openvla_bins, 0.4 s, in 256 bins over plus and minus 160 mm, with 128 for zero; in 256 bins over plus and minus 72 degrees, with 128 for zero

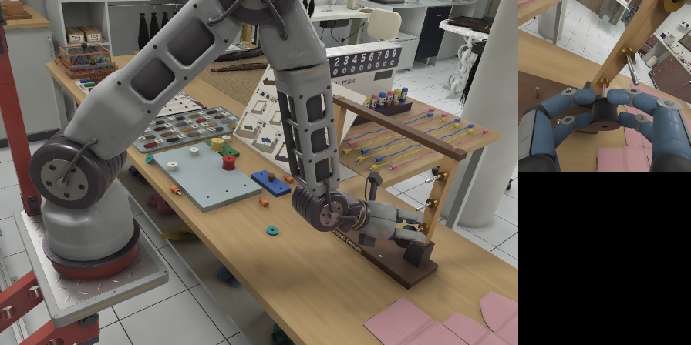R 310 118 868, 81 25 53, 55 -4 -83, 12, tips 19 -17 128, 18 11 126, -18 25 130, -18 -25 130. Base. Camera 648, 8 -86 -51

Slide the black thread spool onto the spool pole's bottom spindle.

145 123 140 128 128 128 25 128 128 128 128 128 128 128 128 128 128 128 128 128 128 128
